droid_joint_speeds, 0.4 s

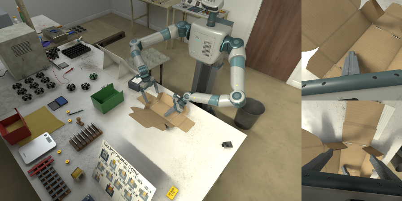R joints 71 39 -82 98 -92 76 -33, 589 -144 885, -7 29 -96, -100 0 7, 128. L joints 66 34 -100 108 32 -45 51, 611 25 799, 45 -45 -77, -71 -71 -1, 0. Torso joints 745. Base. Camera 1481 620 2015, -53 -47 -71, -65 76 -1

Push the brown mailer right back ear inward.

[0.03, -0.07, 0.00, -0.14, 0.04, 0.07, -0.07, 0.00, 0.00, 0.00, 0.00, 0.01, -0.01, -0.01, 0.00, 1.00, 0.001, 0.000, 0.000, 0.000]
